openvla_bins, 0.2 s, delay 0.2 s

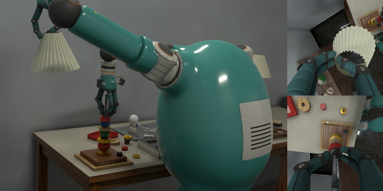R -150 64 1665, -7 98 20, 68 19 -70, 23, tips 0 -20 145, 12 19 147, -12 20 146. L -341 -207 1432, -28 95 16, 96 26 14, 0, tips 0 9 145, 12 -6 146, -12 -6 146. Base. Camera 601, 7 -98 -19

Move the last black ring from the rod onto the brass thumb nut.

129 116 126 128 128 128 16 128 128 128 128 128 128 128 128 128 128 128 128 128 128 128 0 128 128 128 128 128 128 128 128 128 128 128 128
